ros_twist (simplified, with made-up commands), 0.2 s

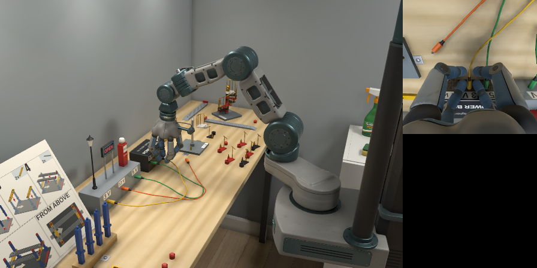R 613 -182 50, 8 -1 -100, 80 60 6, 26, tips 0 -23 158, 23 0 157, 0 22 158, -23 0 158. Base. Camera 145 1154 780, 22 -89 -41, -97 -25 2

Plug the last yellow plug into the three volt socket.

twist: {linear: {x: -0.006, y: -0.003, z: 0.018}, angular: {x: 0.00, y: 0.02, z: 0.00}}
gripper: {position: 0.033}
thumb: {thumb_x: 0.000, thumb_y: -0.015, thumb_z: -0.003}
index: {index_x: 0.016, index_y: 0.000, index_z: -0.001}
middle: {middle_x: 0.000, middle_y: 0.018, middle_z: -0.002}
ring: {ring_x: -0.014, ring_y: 0.000, ring_z: -0.002}
cmd_vel: {linear: {x: 0.000, y: 0.000}, angular: {z: 0.00}}
